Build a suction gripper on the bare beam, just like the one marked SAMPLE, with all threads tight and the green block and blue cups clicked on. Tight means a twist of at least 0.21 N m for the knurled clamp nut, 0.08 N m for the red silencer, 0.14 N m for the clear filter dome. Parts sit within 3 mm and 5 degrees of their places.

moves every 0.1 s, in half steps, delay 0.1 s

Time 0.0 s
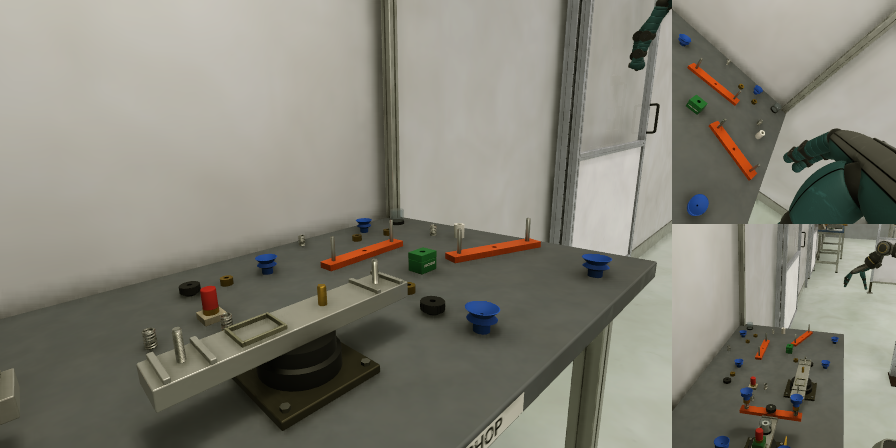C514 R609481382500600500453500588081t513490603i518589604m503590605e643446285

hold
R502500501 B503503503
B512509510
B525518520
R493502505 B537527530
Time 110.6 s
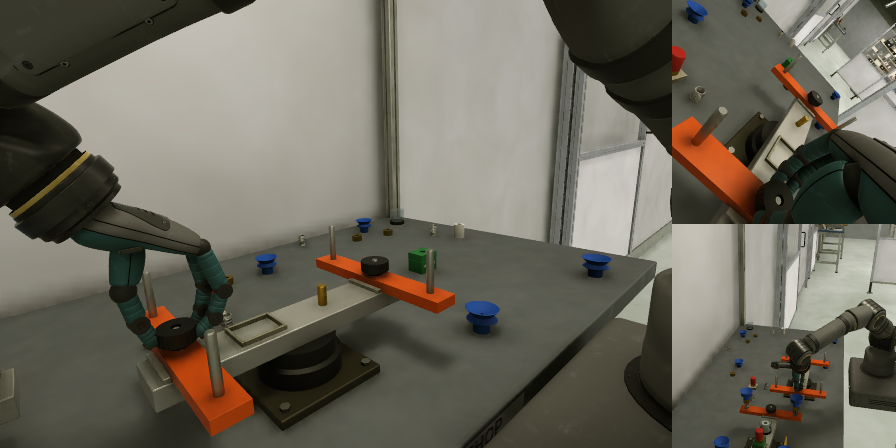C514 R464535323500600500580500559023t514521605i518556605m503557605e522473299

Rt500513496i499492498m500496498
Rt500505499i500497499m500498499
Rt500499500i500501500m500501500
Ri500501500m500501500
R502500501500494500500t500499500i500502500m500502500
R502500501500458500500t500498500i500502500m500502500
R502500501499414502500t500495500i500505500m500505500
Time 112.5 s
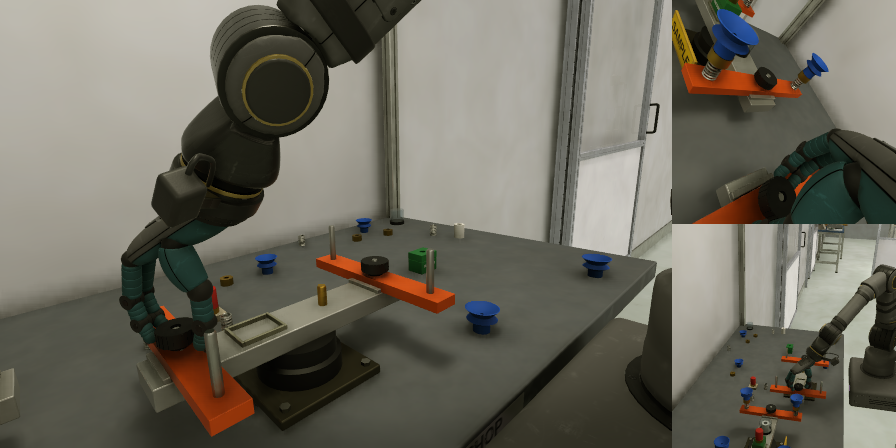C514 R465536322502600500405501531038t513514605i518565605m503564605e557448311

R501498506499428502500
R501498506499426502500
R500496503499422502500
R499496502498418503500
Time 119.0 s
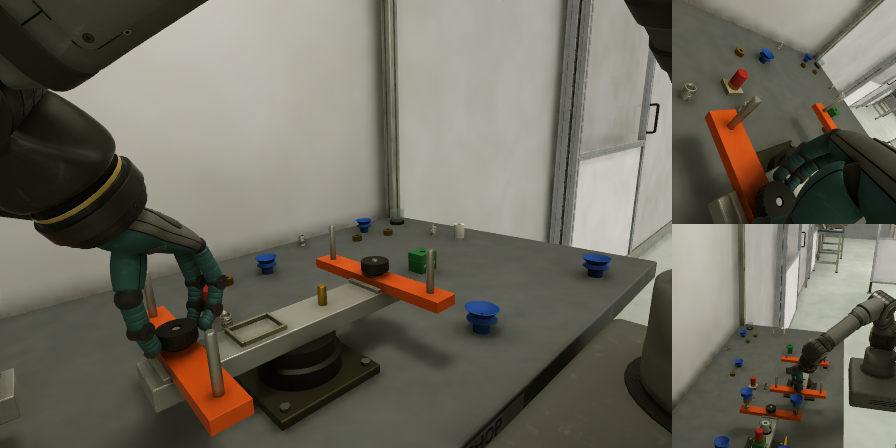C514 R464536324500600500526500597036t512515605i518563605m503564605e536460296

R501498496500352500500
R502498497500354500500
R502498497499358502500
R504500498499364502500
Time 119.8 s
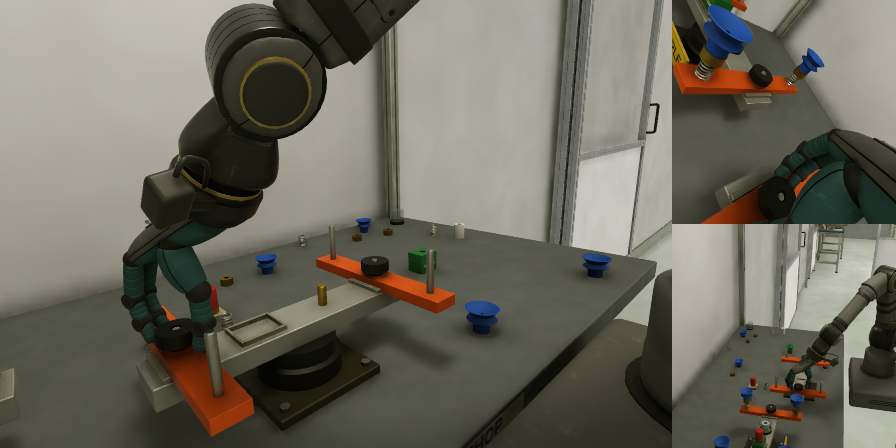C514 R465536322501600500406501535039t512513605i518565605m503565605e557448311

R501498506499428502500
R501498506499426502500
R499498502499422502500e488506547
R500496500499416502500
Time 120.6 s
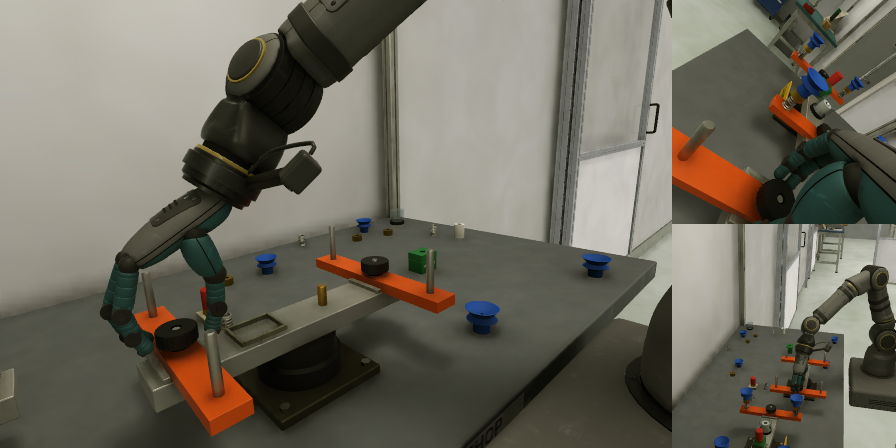C514 R465536322501600501419502442039t512513605i518565605m503565605e551452327

R503500505497354500500
R502500507500358500500
R502502507501378498500
R502502507501408498500
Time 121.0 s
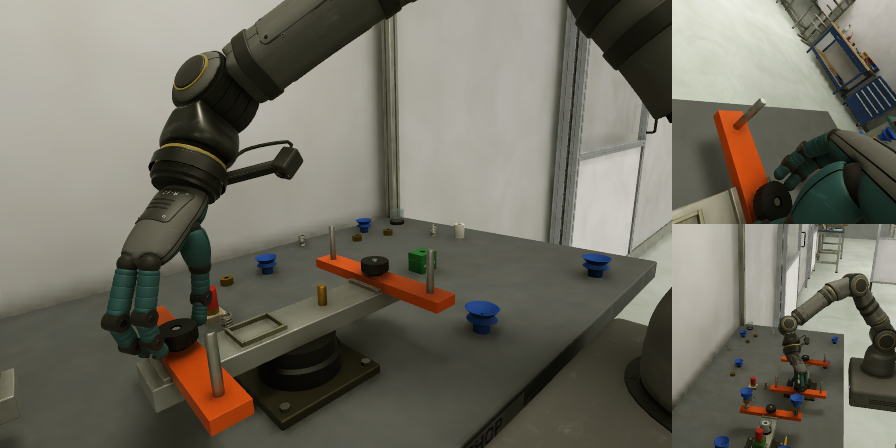C514 R465535323499600500485500401039t512513605i518565605m503565605e537463338

R502502504501444498500
hold
hold
hold
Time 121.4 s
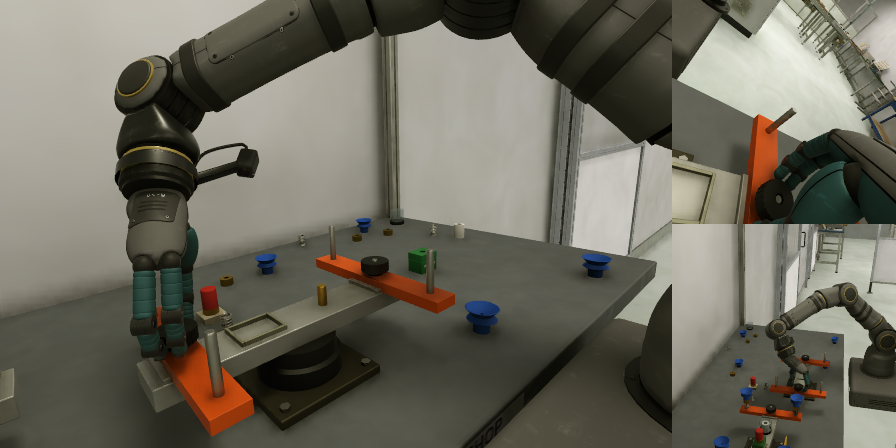C514 R465536323500600500518500402039t512513605i518565605m503565605e532468339

hold
Rt500506500i500496500m500495500
hold
Ri500496500m500495500
Rt500505500i500496500m500495500
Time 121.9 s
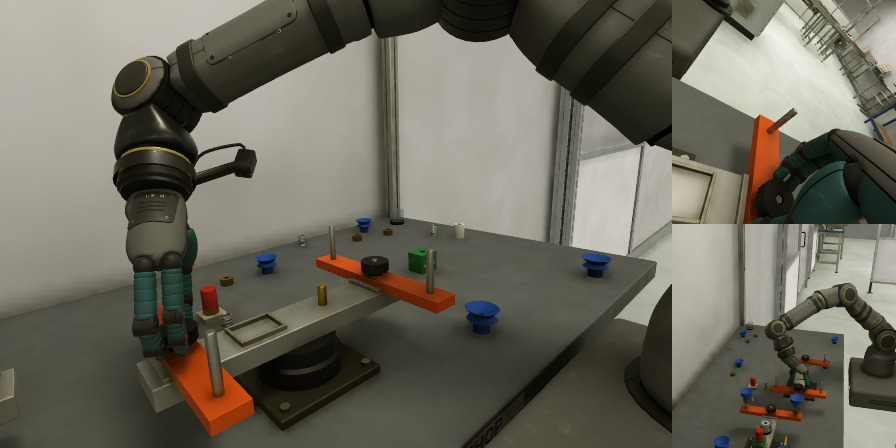C514 R465536323500600501518501402030t512518605i518561605m503561605e532468339

R502498501t500504500i500496500m500495500
Ri500496500m500499500
R502498501500504500500t500503499i500499500m500499499
R502498501500516500500t501509497i499496499m500497498
R502498501500552500500t501515496i499493498m500494498
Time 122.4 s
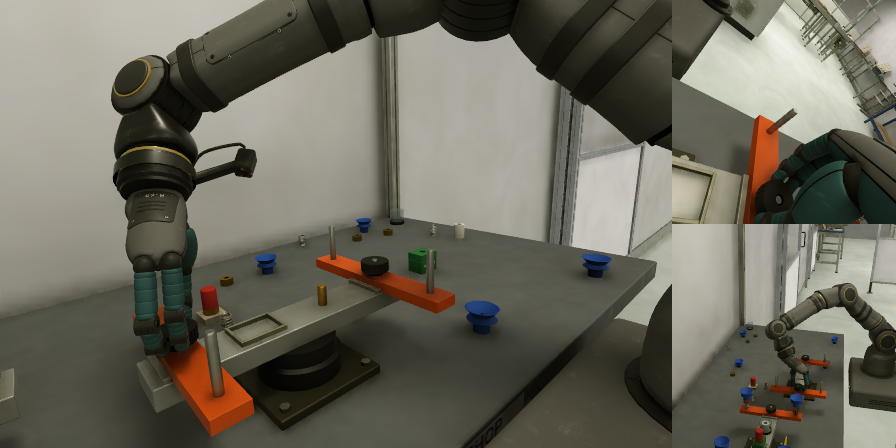C514 R465536323500600501517501401026t512520605i518559605m503559605e533467338

R501498498500594500500t502517495i499491497
R501498498500626500500t501511498i500495499m500496499
R501498498499640502500
R500498500499642502500t501512497i500494499m501496499
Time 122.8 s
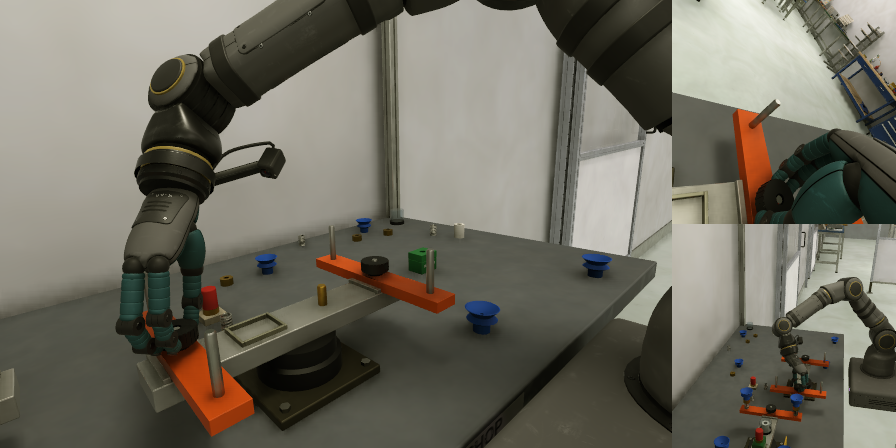C514 R465536323500600501468501405024t513521604i518558605m503558605e544458334

R500498500500642500500t501515496
R499500502500634500500t501516495i499493498m500494498
R500500503500626500500i499492498
R500500503502612501500t502516496i499491498m500493498
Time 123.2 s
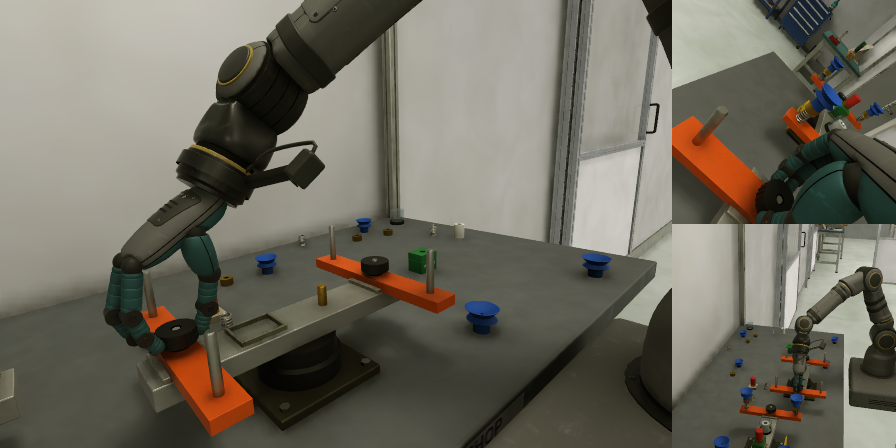C514 R465536322501600500410501455024t512522604i518558605m503558605e555450323

R500500503502596501500e523488442
R499498502500582503500
R499500502499572502500
R499500502500572500500e497500462
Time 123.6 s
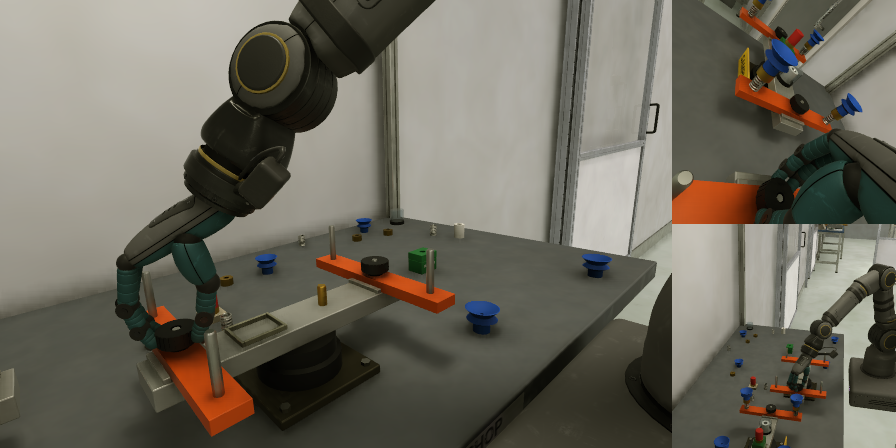C514 R465536322501600500400501508023t513523604i518558605m503559605e558448314

R500500503500580500500
R499500504503588500500e480506454
R498498506503600500500
R498498506503614500500
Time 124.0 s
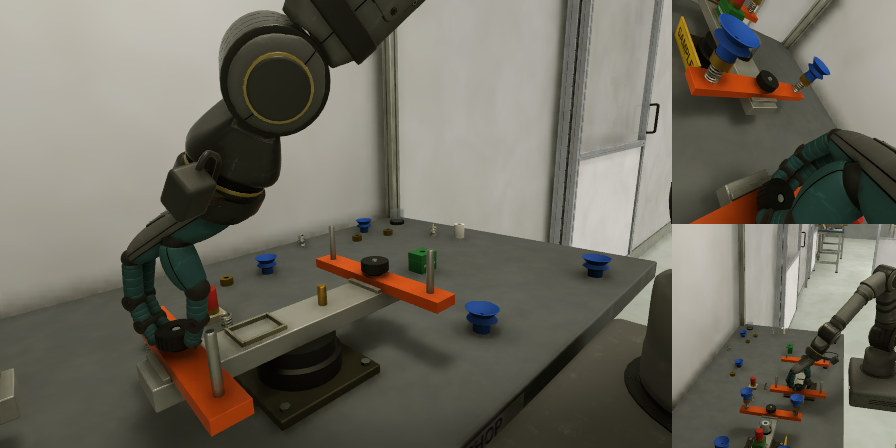C514 R465536322500600498413501550023t513523604i518558605m503559605e556449308

R498500506503630500500
R499500507503640500500t500513496
R501500506503644500500t500515496
R501500506501644498500t500516495
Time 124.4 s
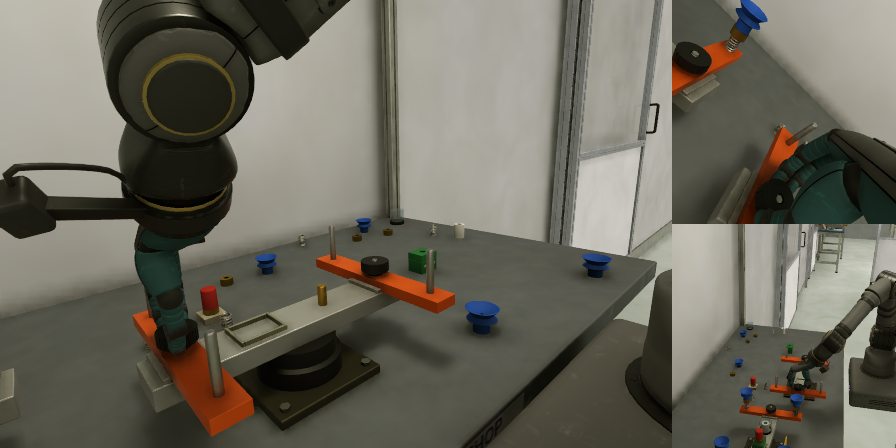C514 R464536323500600499467501594024t513521605i518557605m503558605e544454299

R503500505501644498500t500517495
R503500505500644500500
R505500504500634500500
R503500502500612500500
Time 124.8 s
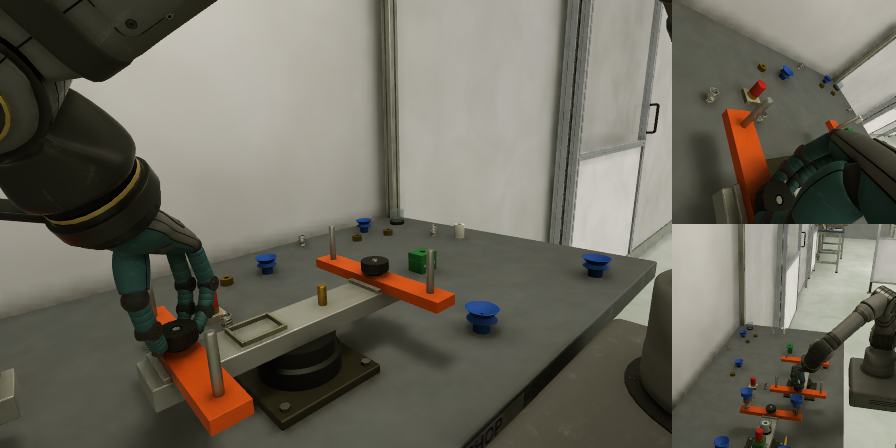C514 R464536323499600500546500589023t513521604i518557605m503557605e528467295

R503500502500580497500
R503500502498546499500
R503500502498520499500
hold
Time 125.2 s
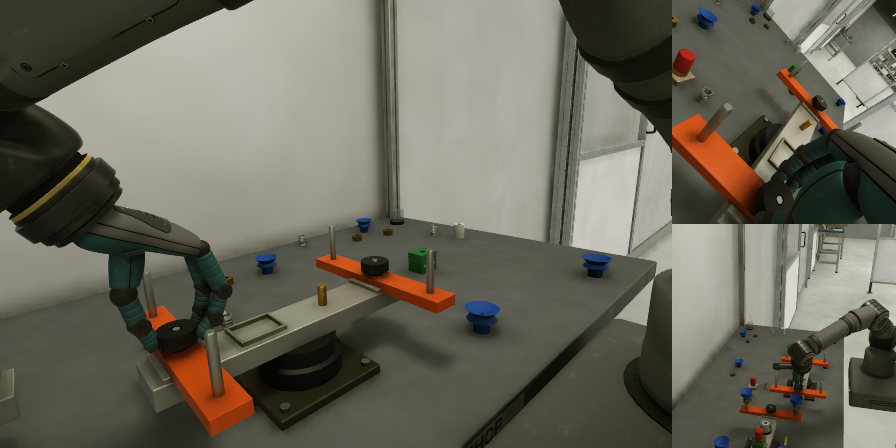C514 R464536323500600500579500561023t513521604i518557605m503557605e522473297

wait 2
Rt500510498i500495499m500496499
Rt500502500i500499500m500499500
Rt500499500i500501500m500501500
R502500501500490500500t500499500i500502500m500502500
R502500501500454500500t500499500i500502500m500503500
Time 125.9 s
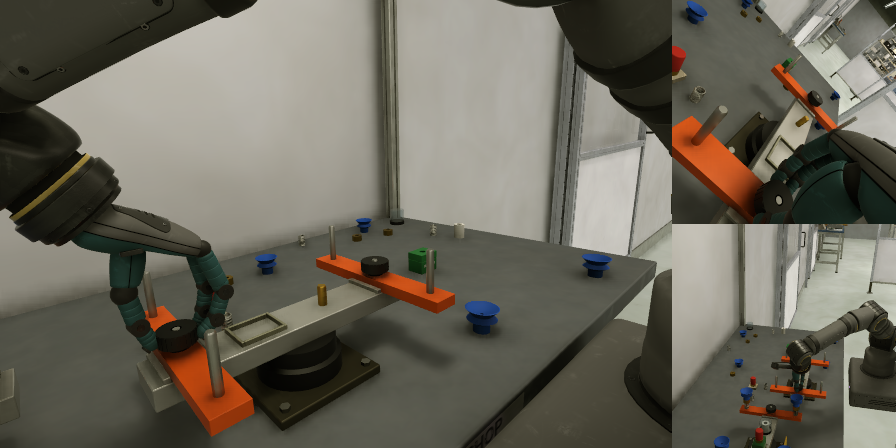C514 R465536323500600500580500560027t513519605i518558605m503558605e522473297

R500498500499410502500t500498500i500503500m500503500
R500498500499374502500t500494500i500505500m500505500
R501498498500358500500t499494499
R501498498500354500500i500503500
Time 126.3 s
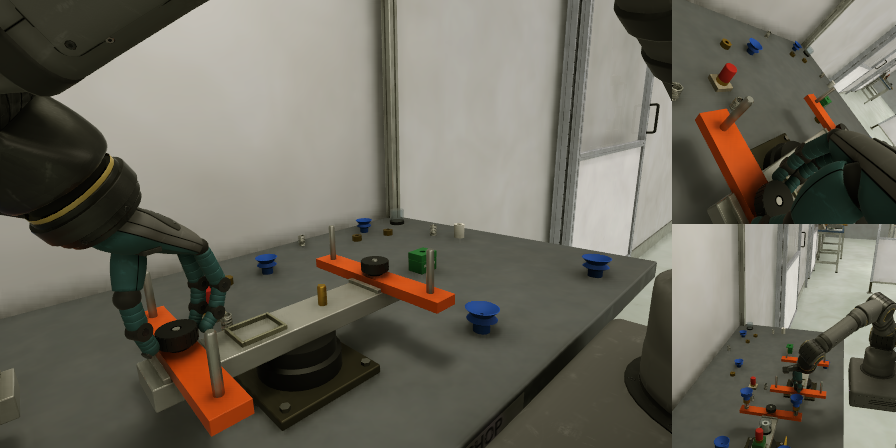C514 R465536323500600500535501594036t513514605i518563605m503563606e532463295

R500498497500352500500t500499500
R500498497500352500500t500501500
R501498496500354500500
R502498497500358500500i500501500
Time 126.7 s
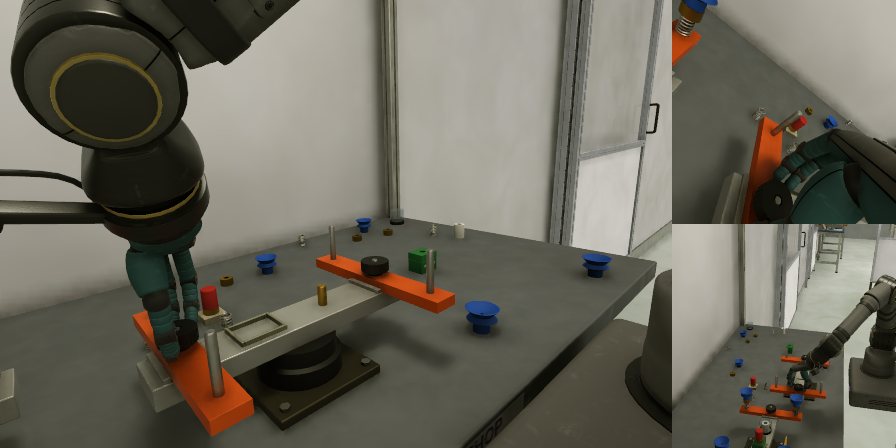C514 R464536323501600500456501590038t513513604i518564605m503564606e548452302

R504500498499362502500
R506500499499380502500
R503498502499400502500
R500496503499418502500
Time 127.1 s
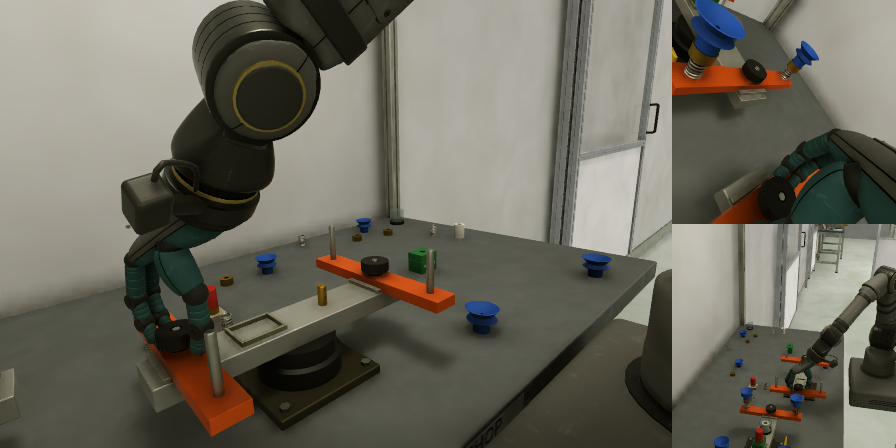C514 R465536322502600500408502540038t513513604i518565605m503564606e557448310

R499496504499426502500
R499496504499428502500e502500540
R502496504499426502500
R500496503499422502500
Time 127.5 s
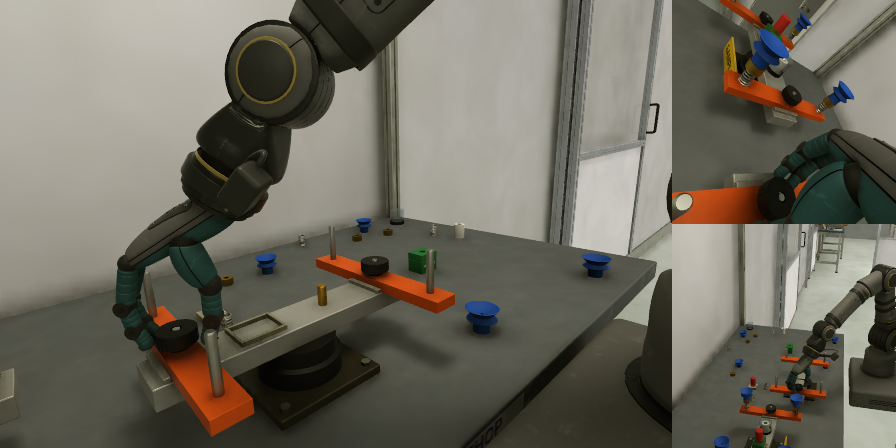C514 R465536322502600501400502501038t513513604i518565605m503564606e557448315

R499496502498416503500e483510550
R499496502498398503500
R500498503498380503500
R500498503497362500500
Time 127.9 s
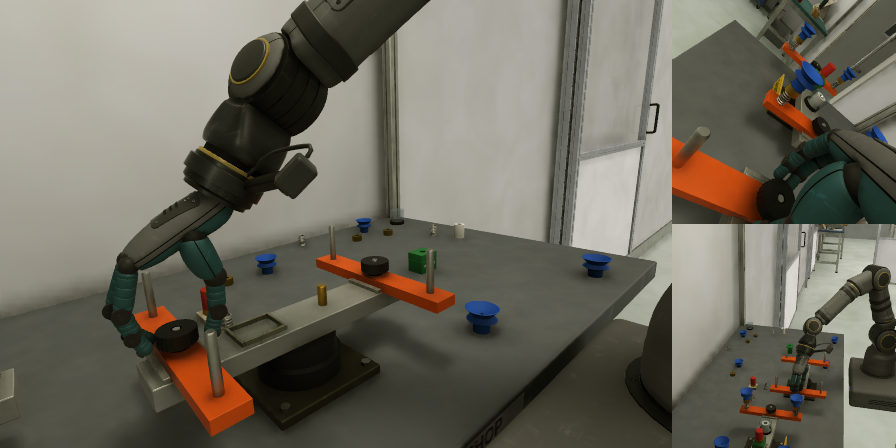C514 R465536322501600501413501450038t513513604i518565605m503564606e553451324

R502498504497356500500
R502498504498354499500
R504500508500358500500
R502502507500378500500
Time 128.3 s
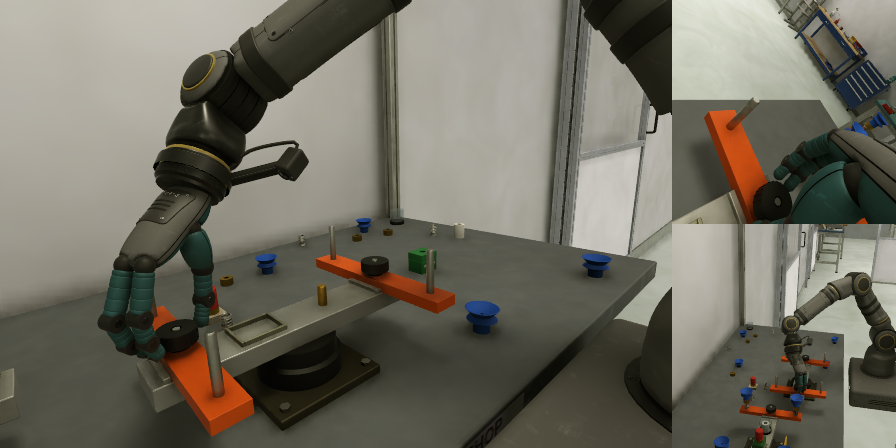C514 R465535322500600500476500403038t513513604i518565605m503564606e540460336

R502502507500406500500
R502502504500444497500
R503500502
R503500502501492498500
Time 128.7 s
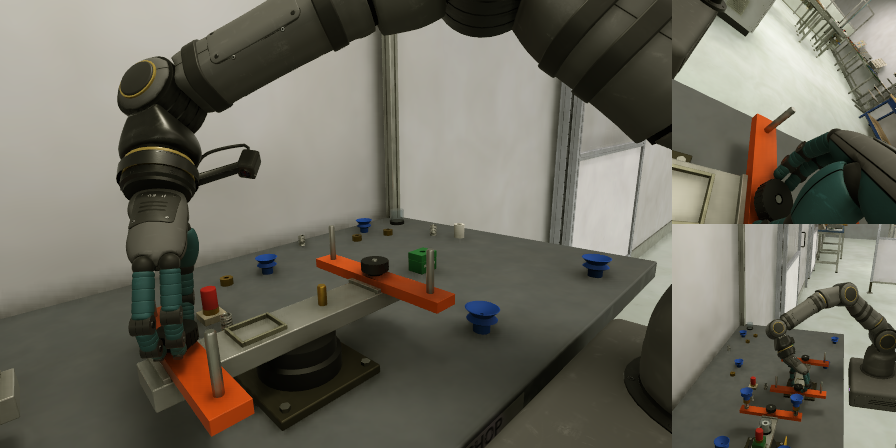C514 R465536323500600500517500402038t513513604i518565605m503564606e532468338

hold
hold
R502498501500500500500
Rt500505500i500495500m500494500
hold
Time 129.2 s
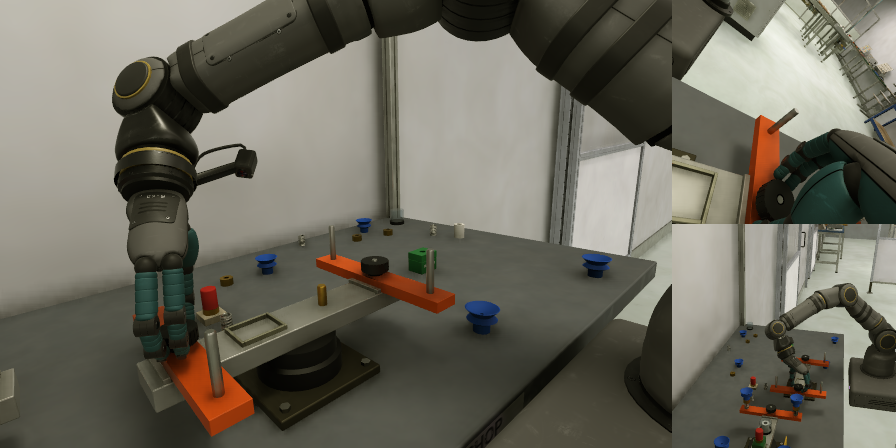C514 R465536323500600500518500402038t513514604i518565605m503564606e532468338

Rt500505500i500495500m500494500
Rt500504500i500495500m500495500
R502500501t500504500i500496500m500499500
Rt500499500i500499500m500498499
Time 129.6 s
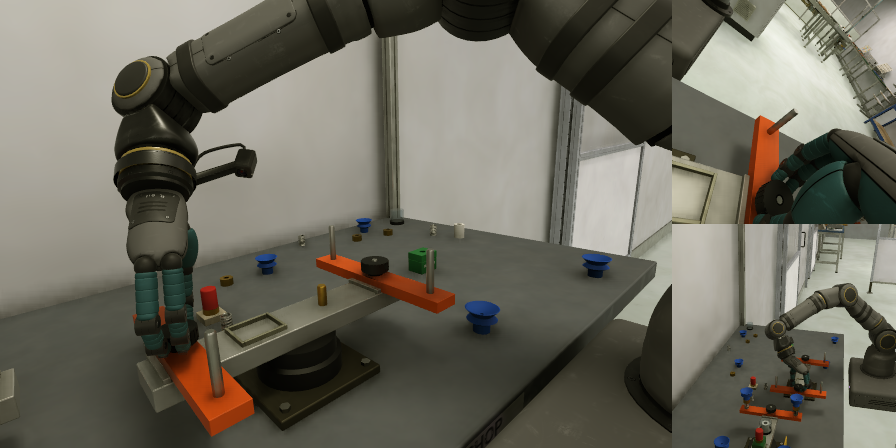C514 R465536323500600500518500402027t513519605i518558606m503559606e532468338

R502500501500502500500t500506499i499497499m500497499
R502500501500506500500t501511497i499494498m500495498
R502500501500532500500
R500498500500574500500t501511498i500493499m501494499
R500498500500612500500m501494499
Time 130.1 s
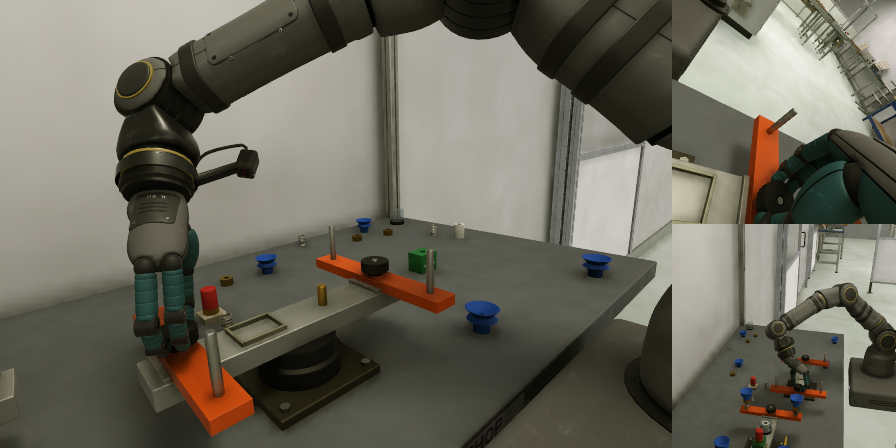C514 R466536323500600500510500401024t513520604i518557605m503558605e535465338

R500498500500634500500
R500500500500642500500t500512497
R499500502500644500500t501514497i499493498m500494498
R500500503502640501500t501516496i499492498
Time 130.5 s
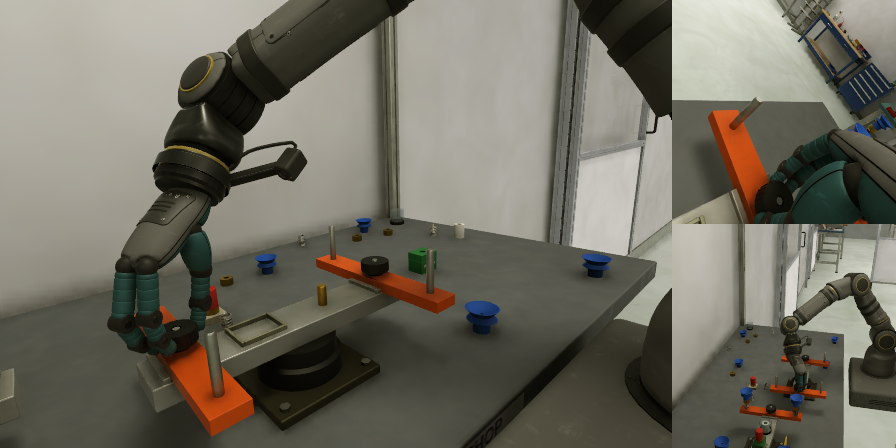C514 R465536322501600500442501419024t512520604i518556605m504557606e548454330

R500500503502630501500
R502500504502620501500m500493498
R501500506500602500500t502515496i499491497m500492497
R499500504500588500500e515490448
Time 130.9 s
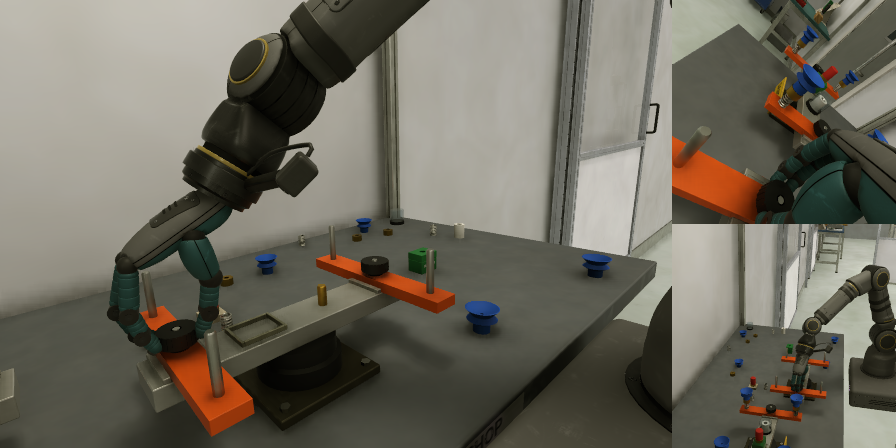C514 R465536322501600500402501479023t512521604i518557606m504558606e557449319

R500500503500576500500t502512497
R500500503502572501500t501513496
R500500503502578501500e494500459
R501500506503584500500
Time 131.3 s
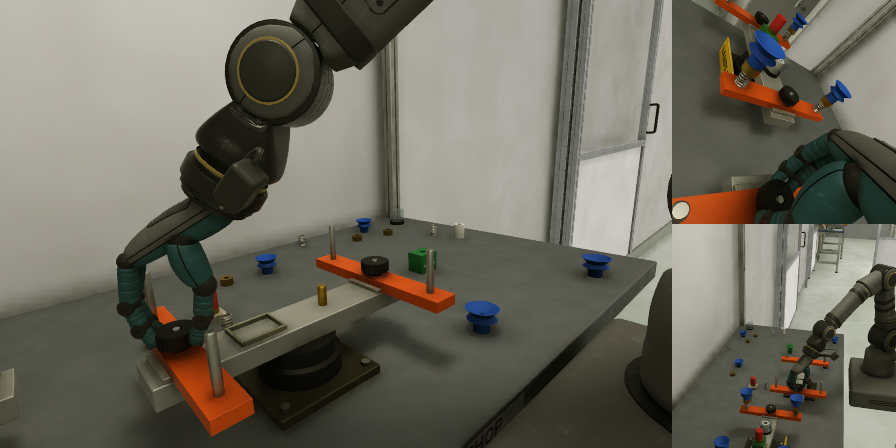C514 R465536322501600499403501522023t513522604i518557605m503558606e558448312

R499500504503590500500
R499500507504606498500e461516446
R499500507504622498500
R499498507504636498500
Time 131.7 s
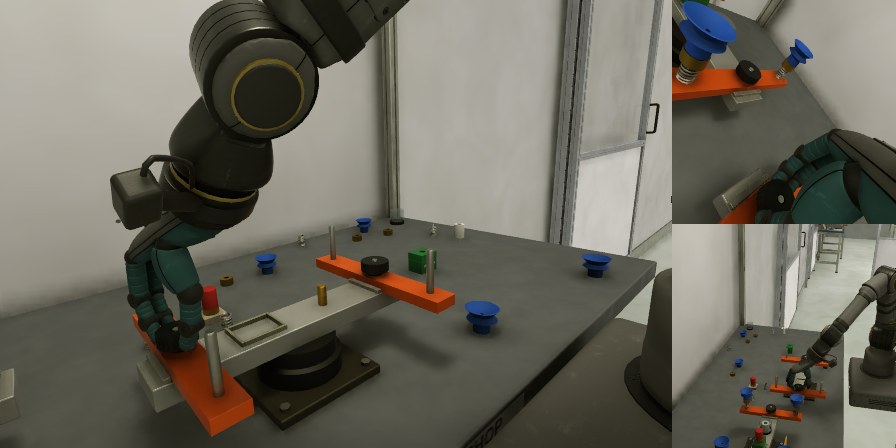C514 R464536322500600498427502568023t514521604i518557605m503558605e552450305

R502498507504642498500
R503498505504644498500
R503500505502644497500
R505500504501644498500t499516496m500494498
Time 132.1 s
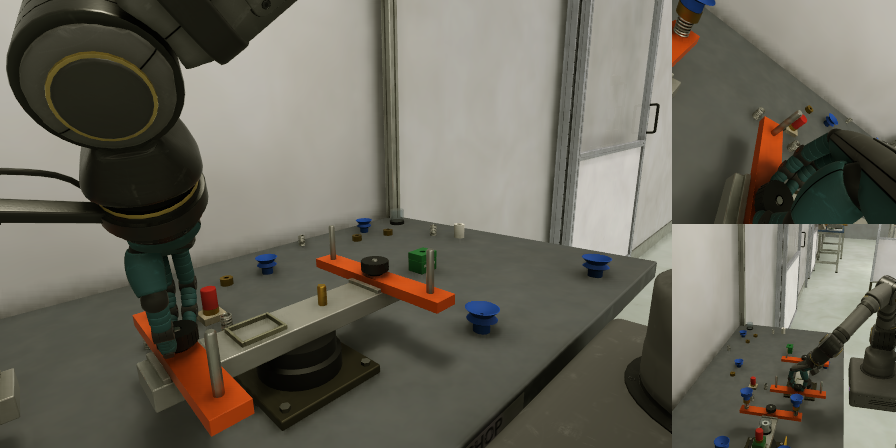C514 R464536323499600499497501600023t514520604i518556605m503557605e538459295

R505500504501642498500
R503500502501622498500
R504500501500598497500
R503500500498562499500
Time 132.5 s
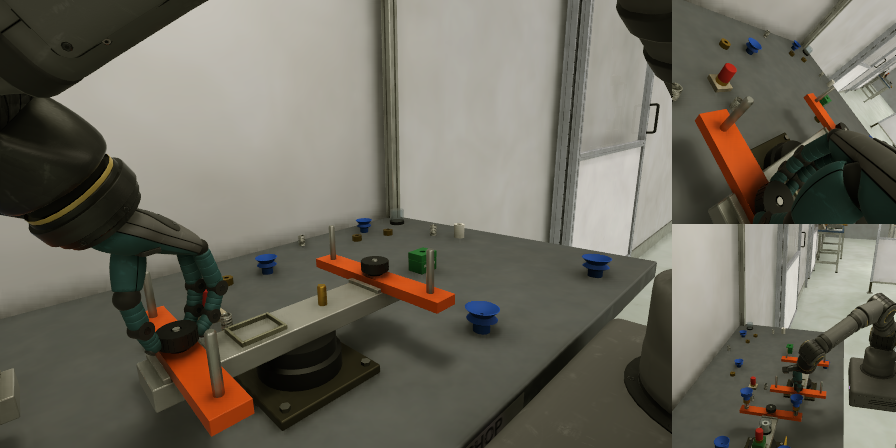C514 R464536324499600500567500575023t513520604i518555605m503556605e524471295

hold
R503498500
hold
hold
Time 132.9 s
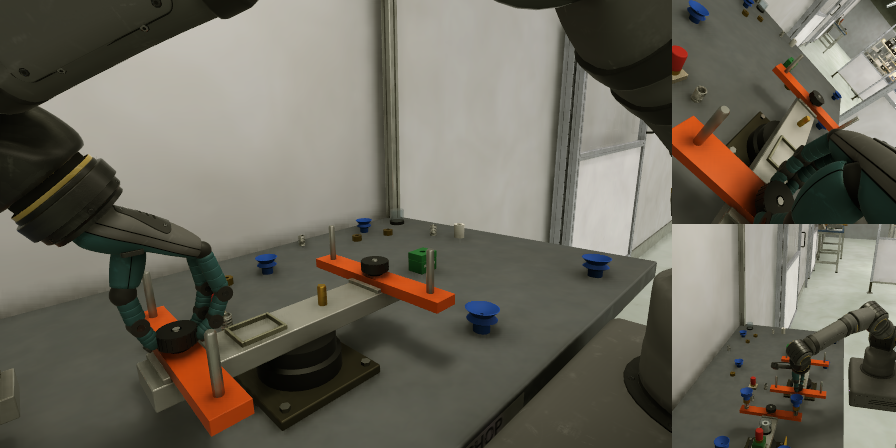C514 R464536324500600500580500559023t513520604i518555605m503556605e522474297

Rt500510498i500495499m500497499
Rt500502500i500499500m500499500
Rt500499500i500501500m500501500
R503500500500490500500t500499500i500502500m500502500
R503500500500452500500t500498500i500502500m500502500
R503500500500408500500t499498500i500503500m500503500
R503498500500372500500t499495500i500506500m500506500
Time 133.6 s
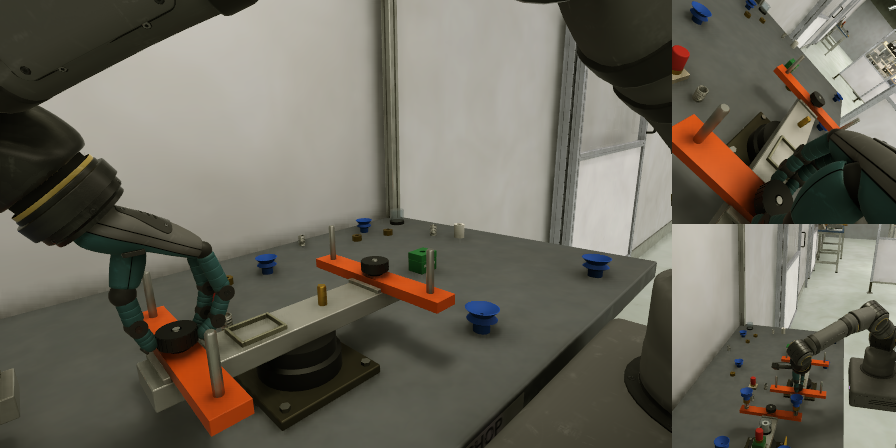C514 R465536323500600500573501568029t514517604i518558605m503559605e525470295

R501498498500356500500
R500498500502352501500t500498500
R501498498502350501500i500502500
R501498498502350501500
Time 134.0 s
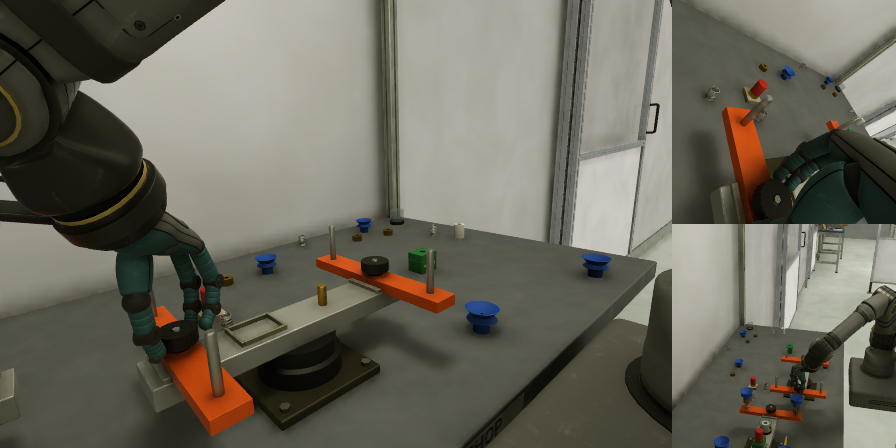C514 R465536323500600499505501600038t513513604i518564605m503564605e541457296

R501498498500350500500
R501500498500356500500
R501500498498360499500
R503498500499378502500
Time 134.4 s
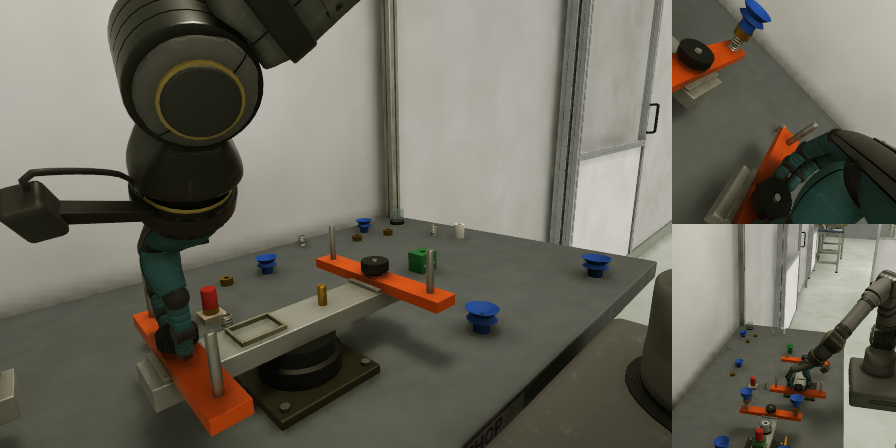C514 R465536323501600500430501572038t513514604i518564605m503564605e554449306

R502496501499400502500
R499496504499418504500
R499496504500428503500e506498538
R499498504500426503500
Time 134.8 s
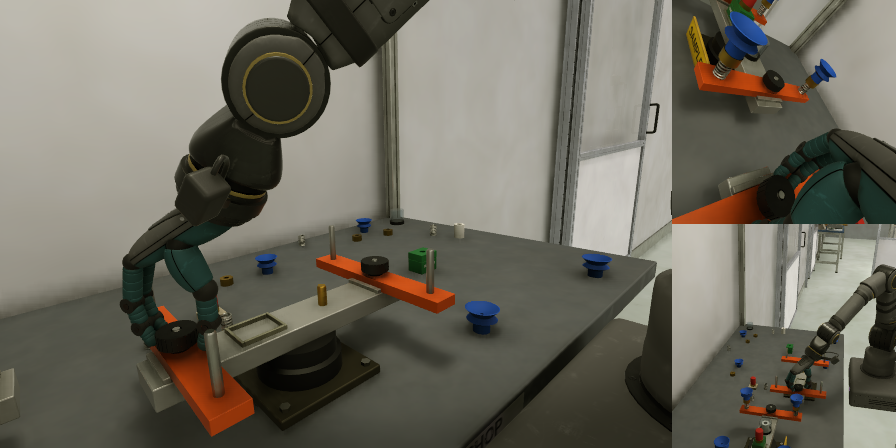C514 R465536322502600500403502523038t513514604i518564605m503564605e557448312

R499496504499424502500e494504549
R499496502499418502500
R499494502498412503500
R499496502499392502500
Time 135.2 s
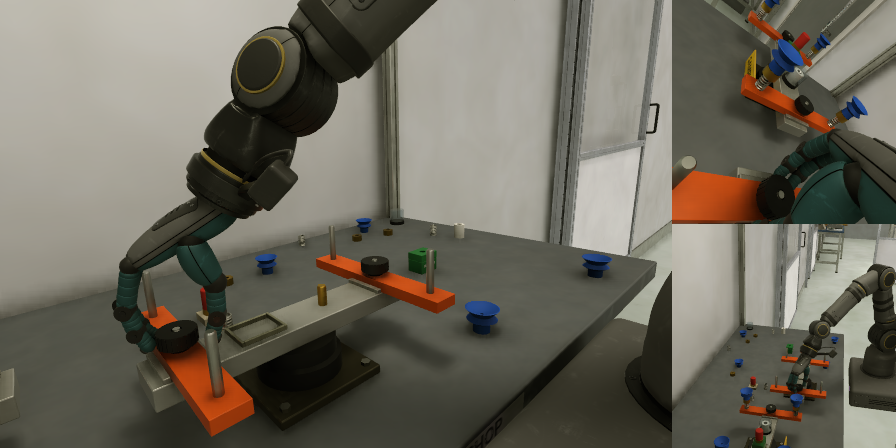C514 R465536323501600501402501481038t513514604i518564605m503564605e556449320

R499496502499374502500
R499498502497358500500
R500498503497354500500
R502500504497352500500
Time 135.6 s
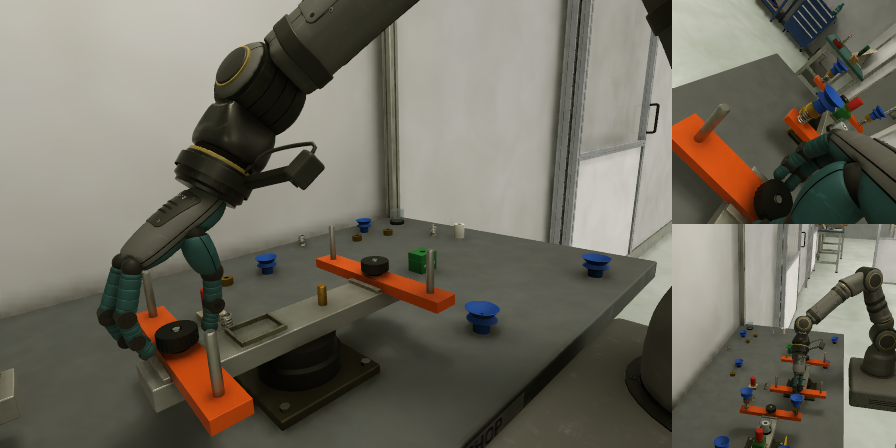C514 R465536322500600501436501423038t513514604i518564605m503564605e546455331

R503502505500358500500
R503502505500380500500
R502502504501410498500
R502502504501446498500
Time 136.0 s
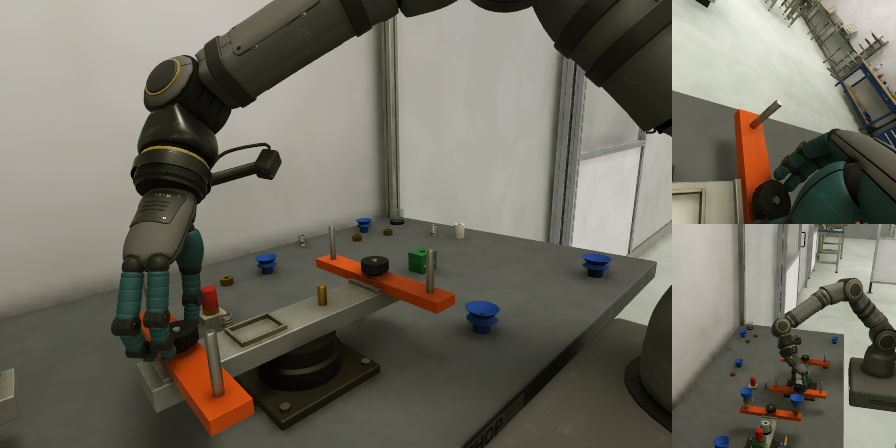C514 R465536323499600500507500400038t513514604i518564605m503564605e533466338

hold
hold
hold
Rt500501500m500499500
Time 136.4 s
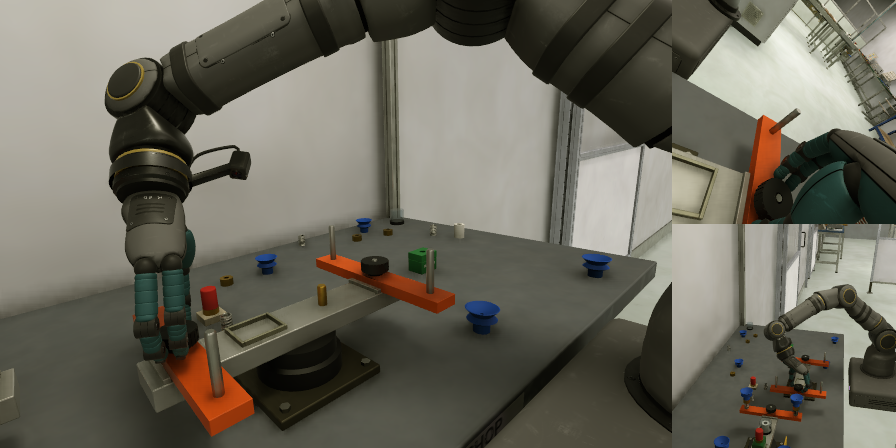C514 R465536323500600500523500403038t513514604i518564605m503564605e531469338

Rt500507500i500494500m500495500
R502498501t500511500i500490500
Rt500505500i500495500m500494500
Rt500504500i499500500m500494500
Rt500501500i500498500m500499500
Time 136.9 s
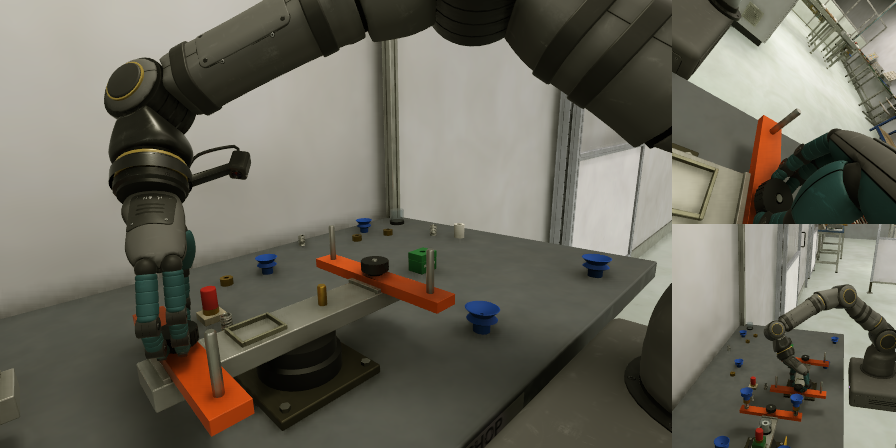C514 R465536323500600501523501403027t513520605i518560606m503559606e531469338

Rt501512497i499491498m501497498
R502500501500504500500t502521493i500485496m501494497
R502500501500516500500t502522493i499485495
R502498501500552500500i499484496m500493498
R500498500500592500500t502521493
